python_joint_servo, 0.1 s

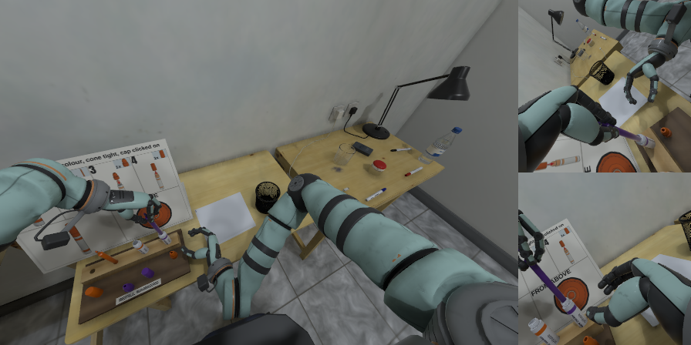R joints 82 18 -117 110 19 -121 -114, 427 72 102, 50 83 -24, 86 -51 0, 31, tips 13 18 104, 18 61 105, 3 61 105. L joints 50 55 -27 116 111 -91 6, 469 144 197, -1 0 -100, -24 97 0, 4, tips 12 -29 105, 18 -43 106, 3 -47 105. Torso joints 163. Base. Camera 198 -27 614, 62 -26 -74, -31 -95 7
right.servo_j([1.436, 0.313, -2.048, 1.924, 0.325, -2.111, -1.990])
right.gripper.move(0.031)
right.move_thumb(0.013, 0.018, 0.104)
right.move_index(0.018, 0.061, 0.105)
right.move_middle(0.003, 0.061, 0.105)
left.servo_j([0.869, 0.956, -0.473, 2.016, 1.929, -1.584, 0.101])
left.gripper.move(0.004)
left.move_thumb(0.012, -0.029, 0.105)
left.move_index(0.018, -0.043, 0.106)
left.move_middle(0.003, -0.047, 0.105)
torso.move(0.163)
base.move(0.000, 0.000, 0.000)

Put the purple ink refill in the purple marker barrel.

right.move_thumb(0.013, 0.017, 0.104)
right.move_middle(0.004, 0.061, 0.105)
left.servo_j([0.826, 0.931, -0.483, 2.004, 1.877, -1.558, 0.062])
left.gripper.move(0.000)
left.move_thumb(0.013, -0.033, 0.104)
left.move_index(0.018, -0.043, 0.105)
left.move_middle(0.003, -0.046, 0.105)
